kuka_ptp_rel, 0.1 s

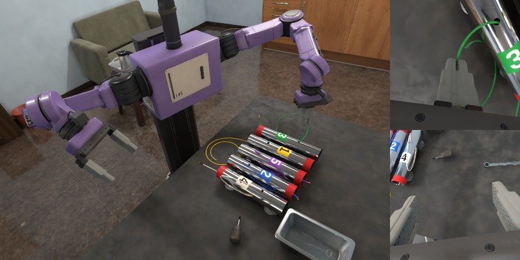R joints 100 111 109 124 93 86 -44, 411 -393 309, 58 40 -71, 57 -82 1, 94. L joints 115 65 62 112 69 91 -14, 488 282 111, 9 -5 -99, -51 -86 -1, 2. Torso joints 695. Base. Camera 881 -415 737, -67 36 -65, 56 82 -13

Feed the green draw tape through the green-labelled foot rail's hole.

L: PTP_REL {A1 -0.10, A2 -4.01, A3 -0.98, A4 -2.79, A5 0.12, A6 2.00, A7 -5.10}
L: GRIP(0.0)
